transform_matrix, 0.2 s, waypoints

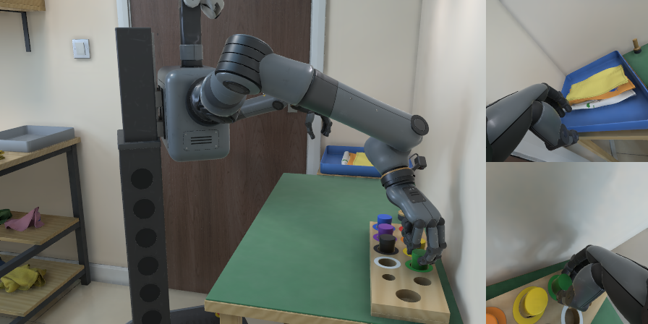R 390 -616 815, 0 -1 -100, 7 -100 1, 26, tips 16 24 123, 25 68 125, 6 65 125, -13 42 57. L 571 244 876, 17 -1 -99, -99 4 -17, 37, tips 17 -20 124, 26 -73 125, 6 -73 125, -15 -73 121. Base. Camera -157 -1297 1220, 26 93 -26, 96 -27 -1
right matrix: 0.997 0.074 0.002 0.390 0.074 -0.997 -0.007 -0.616 0.001 0.007 -1.000 0.815; gripper: 0.026; thumb: 0.016 0.024 0.123; index: 0.025 0.068 0.125; middle: 0.006 0.065 0.125; ring: -0.013 0.042 0.057
left matrix: -0.043 -0.985 0.165 0.571 -0.999 0.042 -0.005 0.244 -0.002 -0.165 -0.986 0.876; gripper: 0.037; thumb: 0.017 -0.020 0.124; index: 0.026 -0.073 0.125; middle: 0.006 -0.073 0.125; ring: -0.015 -0.073 0.121
base: 0.000 0.000 0.000

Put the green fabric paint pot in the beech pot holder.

right matrix: 0.997 0.079 0.002 0.390 0.079 -0.997 -0.005 -0.616 0.002 0.005 -1.000 0.816; gripper: 0.025; thumb: 0.017 0.023 0.123; ring: -0.014 0.042 0.057
left matrix: -0.050 -0.985 0.165 0.571 -0.999 0.050 -0.005 0.244 -0.003 -0.166 -0.986 0.876; middle: 0.006 -0.074 0.125
base: 0.000 0.000 0.001
